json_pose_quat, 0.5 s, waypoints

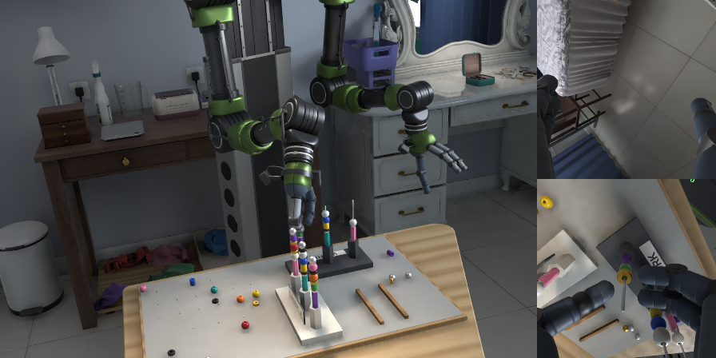R 482 -297 122, 0 0 -100, -62 78 0, 20, tips 0 -20 130, 12 19 131, -12 17 130. L 438 224 68, 66 0 -76, -75 6 -65, 126, tips 0 75 145, 12 -74 147, -12 -74 147. Base. Camera 1346 -957 670, -77 52 -37, 59 81 -9
{"right": {"position": [0.482, -0.297, 0.122], "rotation": [0.002, -0.330, 0.944, 0.001], "gripper": 0.020, "thumb": [0.000, -0.020, 0.130], "index": [0.012, 0.019, 0.131], "middle": [-0.012, 0.017, 0.130]}, "left": {"position": [0.438, 0.224, 0.068], "rotation": [0.253, -0.643, 0.681, -0.241], "gripper": 0.126, "thumb": [0.000, 0.075, 0.145], "index": [0.012, -0.074, 0.147], "middle": [-0.012, -0.074, 0.147]}, "base": [0.000, 0.000, 0.000]}

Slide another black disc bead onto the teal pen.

{"right": {"position": [0.482, -0.300, 0.158], "rotation": [0.001, -0.326, 0.945, 0.001], "gripper": 0.023, "thumb": [0.000, -0.021, 0.130], "index": [0.012, 0.019, 0.130], "middle": [-0.012, 0.019, 0.130]}}
